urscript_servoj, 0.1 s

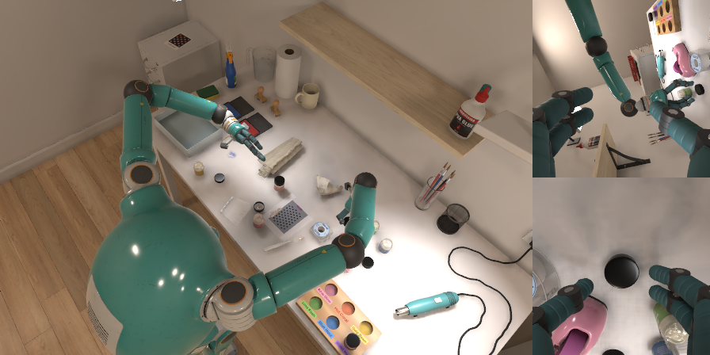R joints 111 43 -94 55 -76 75 -131, 650 -176 44, -1 0 -100, 97 -26 0, 56, tips 0 -37 145, 12 36 146, -12 36 147. L joints 108 90 -105 105 25 60 36, 469 151 258, 0 -100 0, 34 0 -94, 57, tips 0 38 146, 12 -36 147, -12 -36 147. Torso joints 401. Base. Camera -59 -478 1305, 38 42 -82, 77 -64 3
servoj([1.9294, 0.7524, -1.6476, 0.9675, -1.3238, 1.3114, -2.2828]) # right
rq_move(141) # right
set_thumb([0.000, -0.037, 0.145]) # right
set_index([0.012, 0.036, 0.146]) # right
set_middle([-0.012, 0.036, 0.147]) # right
servoj([1.8769, 1.5645, -1.8343, 1.8309, 0.4383, 1.0446, 0.6296]) # left
rq_move(140) # left
set_thumb([0.000, 0.038, 0.146]) # left
set_index([0.012, -0.036, 0.147]) # left
set_middle([-0.012, -0.036, 0.147]) # left
set_torso([0.401])
set_base([0.000, 0.000, 0.0000])

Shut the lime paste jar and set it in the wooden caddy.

servoj([1.8906, 0.7292, -1.6515, 0.9475, -1.3388, 1.2734, -2.2859]) # right
set_thumb([0.000, -0.038, 0.145]) # right
set_index([0.012, 0.035, 0.146]) # right
set_index([0.012, -0.037, 0.147]) # left
set_middle([-0.012, -0.037, 0.147]) # left
